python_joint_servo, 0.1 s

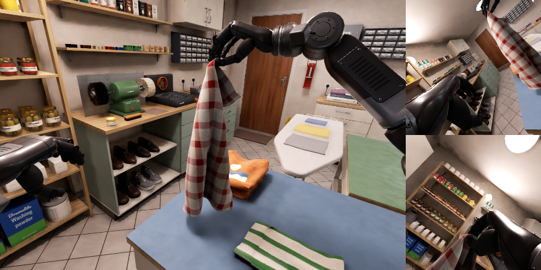R joints 132 61 -87 78 124 -44 -18, 577 -291 1341, 59 45 -67, 54 40 74, 1, tips 16 41 122, 20 56 125, 4 58 125, -12 53 122, -28 55 109. L joints 101 47 -73 117 55 -50 48, 534 51 1121, 47 -33 -82, -66 48 -57, 50, tips 15 -14 124, 21 -79 125, 4 -79 125, -13 -80 121, -28 -81 110. Torso joints 228. Base. Head -26 17. Camera 131 -42 1353, 83 -41 -38, -43 -90 4
right.servo_j([2.302, 1.059, -1.519, 1.354, 2.168, -0.775, -0.311])
right.gripper.move(0.001)
right.move_thumb(0.016, 0.041, 0.122)
right.move_index(0.020, 0.056, 0.125)
right.move_middle(0.004, 0.058, 0.125)
right.move_ring(-0.012, 0.053, 0.122)
right.move_little(-0.028, 0.055, 0.109)
left.servo_j([1.768, 0.817, -1.282, 2.039, 0.962, -0.869, 0.842])
left.gripper.move(0.050)
left.move_thumb(0.015, -0.014, 0.124)
left.move_index(0.021, -0.079, 0.125)
left.move_middle(0.004, -0.079, 0.125)
left.move_ring(-0.013, -0.080, 0.121)
left.move_little(-0.028, -0.081, 0.110)
torso.move(0.228)
base.move(0.000, 0.000, 0.000)
head.move(-0.449, 0.299)

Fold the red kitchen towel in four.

right.gripper.move(0.000)
right.move_thumb(0.017, 0.048, 0.120)
right.move_index(0.020, 0.050, 0.123)
right.move_middle(0.004, 0.056, 0.124)
right.move_ring(-0.012, 0.054, 0.122)
left.move_index(0.021, -0.078, 0.125)
left.move_ring(-0.013, -0.080, 0.122)
left.move_little(-0.028, -0.082, 0.110)
